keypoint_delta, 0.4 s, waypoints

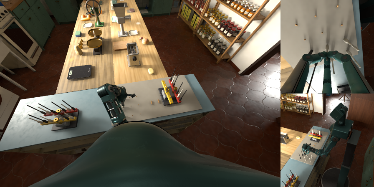R -132 674 347, 0 100 0, -64 0 -77, 0, tips 0 -8 152, 7 4 152, -8 5 152. Base. Camera 774, 0 85 53, 100 0 0

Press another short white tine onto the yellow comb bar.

R617446573497500496503500503t500508496i489494494m511494493 B500500500
